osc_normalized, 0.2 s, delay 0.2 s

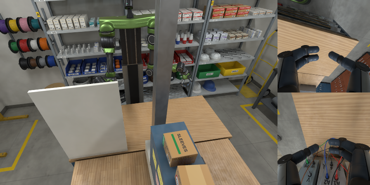R 509 -401 233, 4 -13 -99, -3 99 -13, 21, tips 0 -20 129, 12 19 131, -12 19 130. L 301 518 151, 22 4 -97, -17 98 0, 22, tips 0 20 130, 12 -19 130, -12 -19 130. Base. Camera 1506 -120 1113, -78 9 -63, 14 99 -3

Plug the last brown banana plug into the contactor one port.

[-0.142, -0.086, -0.056, 0.026, -0.039, -0.025, 0.66, 0.000, 0.000, 0.000, 0.000, 0.000, 0.000, 0.000, 0.000, 0.000, 0.000, 0.000, 0.000, 0.000, 0.000, 0.000, 0.65, 0.000, 0.000, 0.000, 0.000, 0.000, 0.000, 0.000, 0.000, 0.000, 0.000, 0.000, 0.000]
